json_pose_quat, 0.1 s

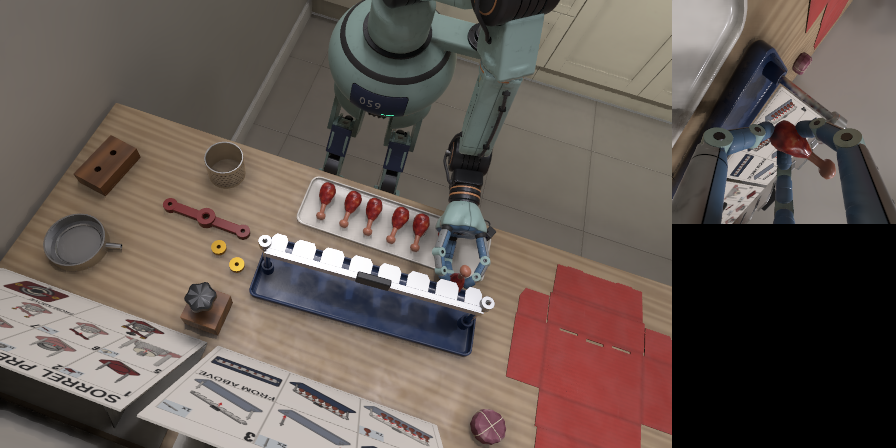R 529 240 82, 96 10 -25, 24 12 96, 28, tips 0 -21 145, 20 12 145, -19 11 145. Base. Camera 908 41 910, -46 -5 -89, -27 96 9
{"arm": {"position": [0.529, 0.240, 0.082], "rotation": [0.431, 0.500, 0.612, 0.436], "gripper": 0.028, "thumb": [0.000, -0.021, 0.145], "index": [0.020, 0.012, 0.145], "middle": [-0.019, 0.011, 0.145]}, "base": [0.000, 0.000, 0.000]}

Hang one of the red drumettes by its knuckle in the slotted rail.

{"arm": {"position": [0.535, 0.241, 0.081], "rotation": [0.421, 0.507, 0.614, 0.434], "gripper": 0.013, "thumb": [0.000, 0.007, 0.127], "index": [-0.018, -0.008, 0.115], "middle": [0.018, -0.008, 0.117]}}
